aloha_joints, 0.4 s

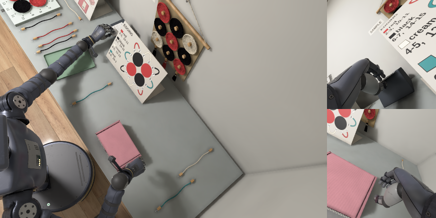R joints 48 40 -39 115 52 -84 38, 535 -139 938, -5 17 -98, 96 28 0, 30, tips 15 21 125, 21 68 125, 4 65 126, -12 68 121, -28 69 109. L joints 27 43 18 36 -21 28 45, 618 741 877, 81 37 -45, -43 -15 -89, 8, tips 15 -34 124, 21 -58 125, 4 -56 126, -12 -55 122, -28 -56 110. Torso joints 646. Camera 451 -253 2169, 25 28 -93, 94 -29 17
[0.472, 0.743, 0.310, 0.631, -0.363, 0.496, 0.782, 0.09, 0.015, -0.034, 0.124, 0.021, -0.058, 0.125, 0.004, -0.056, 0.126, -0.012, -0.055, 0.122, -0.028, -0.056, 0.110, 0.836, 0.698, -0.686, 2.002, 0.906, -1.465, 0.665, 0.31, 0.015, 0.021, 0.125, 0.021, 0.068, 0.125, 0.004, 0.065, 0.126, -0.012, 0.068, 0.121, -0.028, 0.069, 0.109, 0.646]

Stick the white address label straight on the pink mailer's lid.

[0.465, 0.747, 0.307, 0.647, -0.363, 0.483, 0.792, 0.01, 0.015, -0.040, 0.125, 0.022, -0.056, 0.126, 0.004, -0.055, 0.125, -0.012, -0.051, 0.122, -0.027, -0.053, 0.109, 0.837, 0.698, -0.687, 2.001, 0.905, -1.465, 0.665, 0.14, 0.015, 0.031, 0.125, 0.021, 0.060, 0.125, 0.004, 0.056, 0.126, -0.012, 0.060, 0.121, -0.028, 0.061, 0.109, 0.646]
